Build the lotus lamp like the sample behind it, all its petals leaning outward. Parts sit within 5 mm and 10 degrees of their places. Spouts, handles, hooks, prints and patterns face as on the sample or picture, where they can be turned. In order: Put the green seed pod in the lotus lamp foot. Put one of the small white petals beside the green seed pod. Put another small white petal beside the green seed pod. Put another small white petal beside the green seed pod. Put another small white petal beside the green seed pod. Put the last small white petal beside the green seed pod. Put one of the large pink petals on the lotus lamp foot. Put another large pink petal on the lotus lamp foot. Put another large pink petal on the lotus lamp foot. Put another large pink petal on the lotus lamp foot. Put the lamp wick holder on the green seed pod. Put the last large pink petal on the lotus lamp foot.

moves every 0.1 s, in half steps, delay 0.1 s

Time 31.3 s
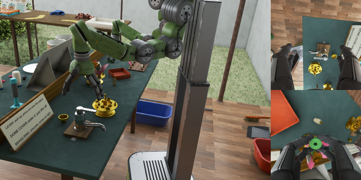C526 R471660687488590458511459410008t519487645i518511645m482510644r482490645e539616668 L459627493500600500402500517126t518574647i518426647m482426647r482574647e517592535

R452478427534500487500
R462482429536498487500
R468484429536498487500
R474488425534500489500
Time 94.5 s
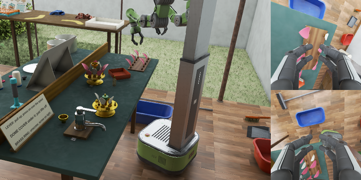C526 R575648863500600500591500458016t518484646i518516646m482517647r482484646e606604794 L525662812531595492595469496017t518517647i518484647m482484647r482516646e535599745

L565530525510526494500
L550530515508518496500
L534528505504510496500
L518522498502504498500
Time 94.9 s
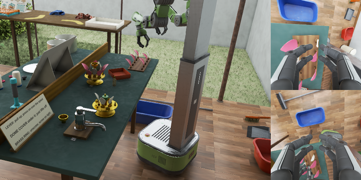C526 R575648863500600500591500458016t518484646i518516646m482517647r482484646e606604794 L537668817533594491591466478017t518517647i518484647m482484647r482516646e539601748

L508514496
L504506496
hold
hold
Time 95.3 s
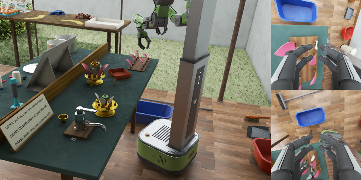C526 R575648862500600500591500458016t518484646i518516646m482517647r482484646e606604794 L539671817533594491591466477017t518517647i518484647m482484647r482516646e540603748

hold
hold
hold
R500496494 L498498494
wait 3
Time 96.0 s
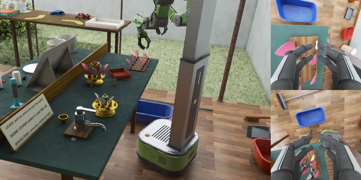C526 R575648862500600500591500458016t518484646i518516646m482517647r482484646e606604794 L538670816533594491591466477017t518517647i518484647m482484647r482516646e540603748

L506510494
L510522492
L518540490
L526552491
